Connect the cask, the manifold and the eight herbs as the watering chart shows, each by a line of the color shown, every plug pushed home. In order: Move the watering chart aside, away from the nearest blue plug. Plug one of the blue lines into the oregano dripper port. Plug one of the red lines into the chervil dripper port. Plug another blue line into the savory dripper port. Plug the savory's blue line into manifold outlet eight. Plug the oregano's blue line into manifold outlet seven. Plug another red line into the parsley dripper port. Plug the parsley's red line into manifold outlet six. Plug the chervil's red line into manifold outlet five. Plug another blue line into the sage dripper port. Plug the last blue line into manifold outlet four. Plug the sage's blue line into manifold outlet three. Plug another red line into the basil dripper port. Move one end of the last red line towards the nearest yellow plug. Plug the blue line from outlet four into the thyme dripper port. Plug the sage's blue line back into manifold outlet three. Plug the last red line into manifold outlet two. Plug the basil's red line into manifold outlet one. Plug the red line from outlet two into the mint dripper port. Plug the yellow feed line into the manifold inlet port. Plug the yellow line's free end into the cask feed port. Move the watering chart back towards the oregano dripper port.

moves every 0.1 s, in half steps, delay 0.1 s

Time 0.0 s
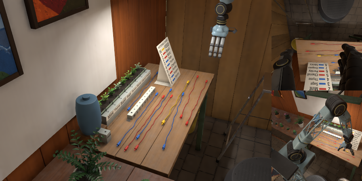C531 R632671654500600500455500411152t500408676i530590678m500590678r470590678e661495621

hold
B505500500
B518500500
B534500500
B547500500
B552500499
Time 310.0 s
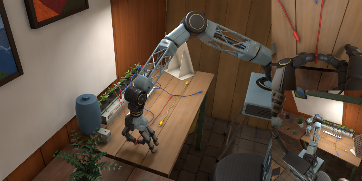C531 R491732497499600496594499465004t500484657i530596675m500512659r470598675e566600563

R500492500
R499468502504498499500
R500446513511496497500
R501440540522490496500
R500452571530486496500
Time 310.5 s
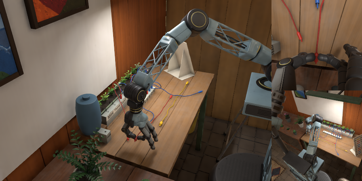C531 R491725498500600501594500467004t500484657i530595676m500512659r470596676e567597562

R503472595539482495500
R504486606545480495500
R504492606551478496500
R504490599553480497500
R506486592556482495500
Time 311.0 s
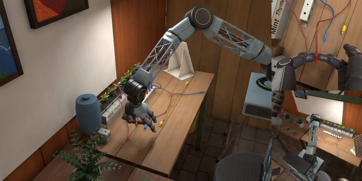C531 R492719524501593536599505485004t500484657i530594676m500512659r470595676e570591556

R508490588557484496500e498502435
R506492585559486499500
R507492583559486499500
R505494583559488499500
R505498583559488499500
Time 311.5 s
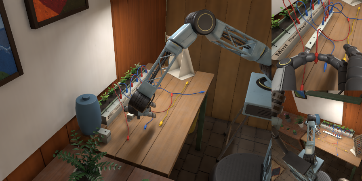C531 R494716547496566575600505501004t500484657i530594676m500512659r470595676e570592543

R505502583558488500500
R504510585558488502500
R502518586556490502500
R499524583551490503500
R495528580543492502500
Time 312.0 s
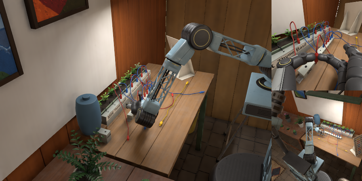C531 R494717569488524596599501512004t500484657i530594676m500512659r470595676e564604532

R494532569530492503500
R492530556518494501500
R494524540
R498512522
hold
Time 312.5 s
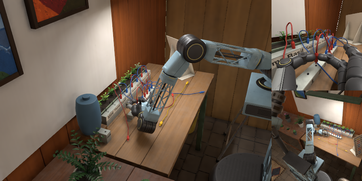C531 R493723584483505598599500517004t500484657i530594676m500512659r470595676e559618531

hold
hold
hold
hold
hold
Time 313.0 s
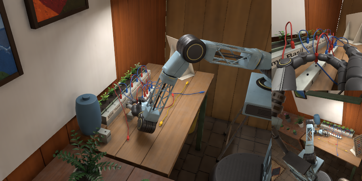C531 R493723584483505598598500517004t500484657i530594676m500512659r470595676e559618531

hold
R502508501
R501514502
R501516502
R501510504
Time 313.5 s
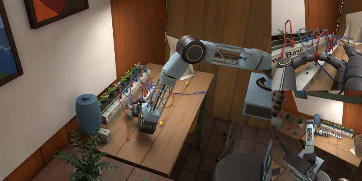C531 R493725584483505598598500517004t500484657i530594676m500512659r470595676e559619531

R501508504
R499508504
R499508502
R500508500
R501506498
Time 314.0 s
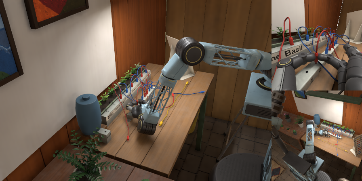C531 R493727585483505598599500517004t500484657i530594676m500512659r470595676e558621531

R501506498t500513494m500479487r500499500
hold
hold
hold
R500508500t500513492m500478486
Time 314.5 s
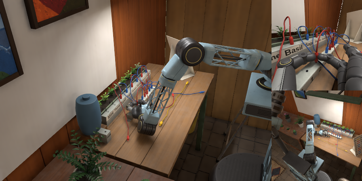C531 R493728585483505598598500517004t500485657i530594676m500512660r470594676e558622531

R500512500
R500516500
R502516501
R502520501
R502522501
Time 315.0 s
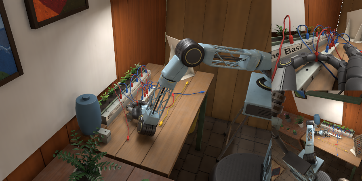C531 R493729585483505598598500517004t500485657i530594676m500512660r470594676e558623531

R500518500
hold
hold
hold
hold
R502506501
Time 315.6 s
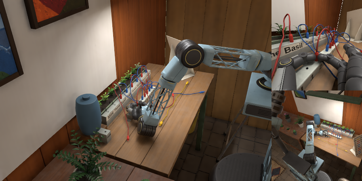C531 R493730584483505598598500517004t500485657i530594676m500512660r470594676e557625531

R502500501
R502496501
R502492501
R499488502
R499484502
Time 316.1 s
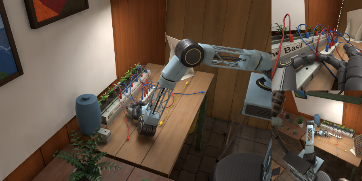C531 R493730584483505598598499517004t500485657i530594676m500512660r470594676e558624531

R500478500
R502476501
R502476501
R500480500
R500484500
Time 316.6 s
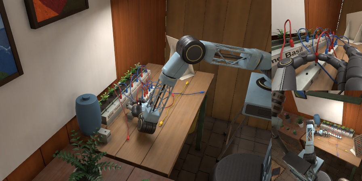C531 R493724585483505598598500517003t500485657i530594676m500512660r470594676e559620532

hold
hold
hold
hold
R500496500
R500492500
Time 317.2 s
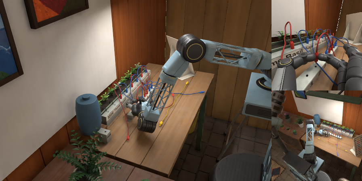C531 R493723585483505598598500517003t500485657i530594676m500512660r470594676e559618532

R500484500
R501478498
R505468485496502499500
R508458467490502499500
R515448450476502495500
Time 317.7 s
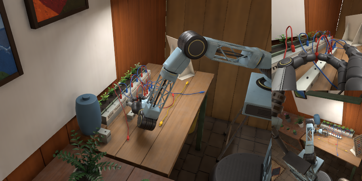C531 R493717582483507598599499517003t500485657i530594676m500512660r470594676e560614532

R525448445465504492500
R538458440453506488500
R551476440447508489500
R555490439445508488500
R554498439443510489500
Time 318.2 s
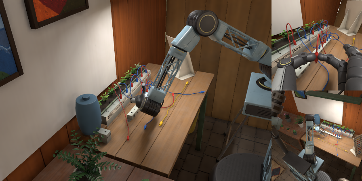C531 R502709567488542590599498514003t500485657i530594676m500512660r470594676e571590538

R548504437443512489500
R544508436440514491500
R541512433440514493500
R537516430441516495500
R535522425442518498500
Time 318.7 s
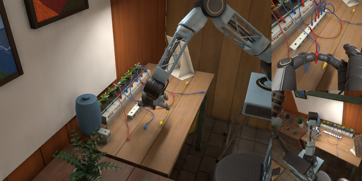C531 R514711549499580560600497506004t500485657i530594676m500512660r470594676e582575553

R531528422442520500500
R533538422443520502500
R531550422445522503500
R529566423451522504500
R525576430457520506500
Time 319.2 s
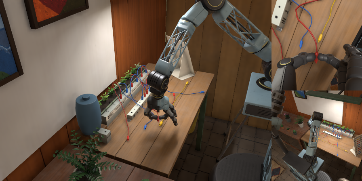C531 R522721528504598517599498489004t500485657i530594676m500512660r470594676e585573568

R519578449467514507500
R511574470478508504500e475536515
R504564487489504503500
R501548496
R502526501
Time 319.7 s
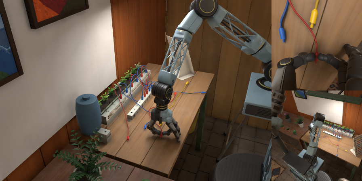C531 R525738518501600497598498481004t500485657i530596675m500512660r470595676e580581573

hold
hold
hold
hold
R504516501t500508495i500499501m500486492
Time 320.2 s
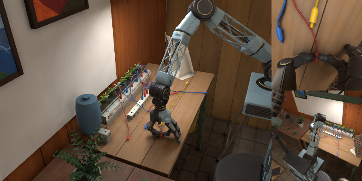C531 R525739518505600496598495481004t500485657i530596675m500512660r470595676e578585575

Rt500501499i500500501m500497499
Rt500499500i500501500m500500501
Ri500499500m500501500
R503514503501502511500t500499500i500499500
Rt500499500i500498501m500501499
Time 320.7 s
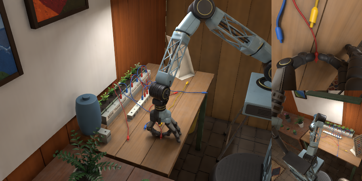C531 R525739518505600496598494481006t500484658i530598674m500513661r470595675e578585575

Rt500495500i500500501m500505499r500502499
R502514501t500493500i500507496m500507500r500508496
Rt500495500i500515491m500506500r500517491
Ri500523485r500527483
Ri500518487
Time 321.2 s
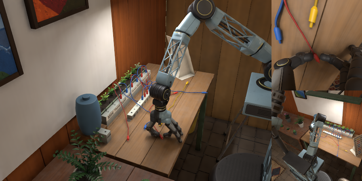C531 R525740517504600496598495481018t500478658i530610668m500520660r470608669e578585575

Ri500514488r500517486
Ri500504496r500504496
Rr500500499
Rr500498502
Ri500503497
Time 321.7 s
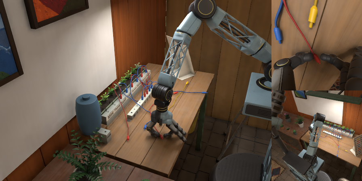C531 R525741518501600497598499481020t500477657i530623658m500520660r470625656e578583573

hold
hold
R502496501
R502488501
R500476500
R500466500
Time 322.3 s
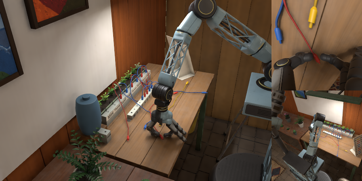C531 R525740518500600497598499481020t500477657i530623659m500520660r470625657e579582573

R500460500
R500462500
R499470502
R500484500
hold
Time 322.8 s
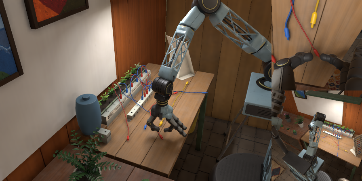C531 R525731518500600497598499481020t500477657i530623659m500520660r470625657e583577575

hold
hold
hold
hold
hold
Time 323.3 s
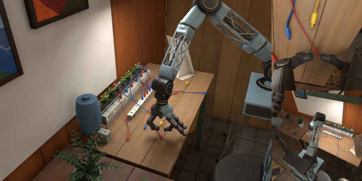C531 R525731518500600497598499481020t500477657i530623659m500520660r470625657e583577575

hold
hold
hold
hold
hold
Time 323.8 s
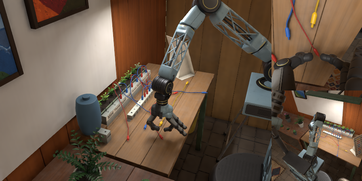C531 R525731518500600497598499481020t500477657i530623659m500520660r470625657e583577575

hold
hold
R503472505500498500500
R506448514501492498500
R520444545504484495500
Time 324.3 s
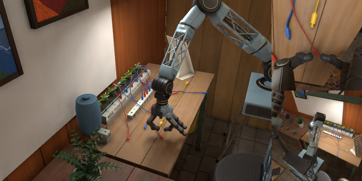C531 R525729518501600497598499481020t500477657i530623659m500520660r470625657e584576575

R534462577509478492500
R545484603513470491500
R553498618515464490500
R558508621515460490500
R559510619517456491500
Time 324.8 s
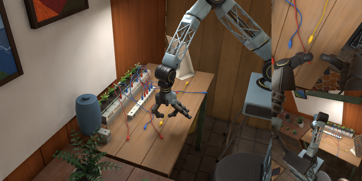C531 R535721538506600505600494503020t500477657i530623659m500520660r470625657e594570586

R562510616517454492500e537476523
R562508614516452494500
R562506614513450498500
R563502610509450498500
R566500609504450499500
